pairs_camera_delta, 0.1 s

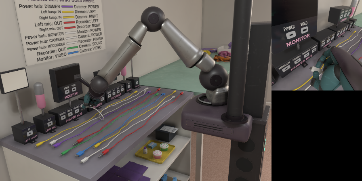R -264 87 1189, -51 78 36, 9 -37 93, 2, tips 18 34 107, 18 57 109, 7 45 62, -10 43 56, -22 42 51. Base. Camera 519, -5 -95 -30

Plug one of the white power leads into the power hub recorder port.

position x=+4 y=+5 z=+33 rotation rx=-0.7 ry=+12.5 rz=+2.1 grip=-2 thumb thumb_x=+1 thumb_y=+7 thumb_z=-4 index index_x=+1 index_y=-7 index_z=-5 middle middle_x=+0 middle_y=+0 middle_z=+0 ring ring_x=-1 ring_y=+1 ring_z=-1 little little_x=+0 little_y=+0 little_z=+0 | base forward=+0 left=+0 turn_left=+0.0
